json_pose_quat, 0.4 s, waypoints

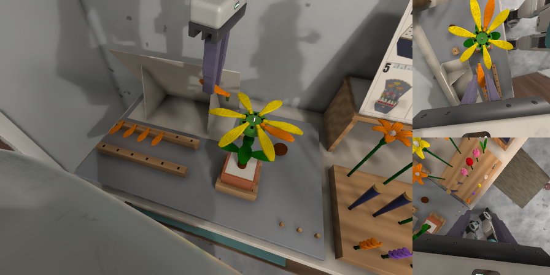R 335 -300 1103, 0 0 -100, -77 -64 0, 63. L 456 194 1085, 0 9 -100, -100 -5 -1, 21. Base. Head 28 50. Camera 138 36 1331, 56 30 -77, 47 -88 0
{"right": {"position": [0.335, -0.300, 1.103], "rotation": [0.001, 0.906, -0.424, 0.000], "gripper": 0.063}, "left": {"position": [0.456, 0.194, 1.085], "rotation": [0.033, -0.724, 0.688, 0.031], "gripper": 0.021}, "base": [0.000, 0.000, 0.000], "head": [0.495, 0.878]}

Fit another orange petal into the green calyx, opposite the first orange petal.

{"right": {"rotation": [0.001, 0.906, -0.424, -0.001]}, "left": {"position": [0.462, 0.142, 1.089], "rotation": [0.047, -0.576, 0.816, 0.031], "gripper": 0.000}}
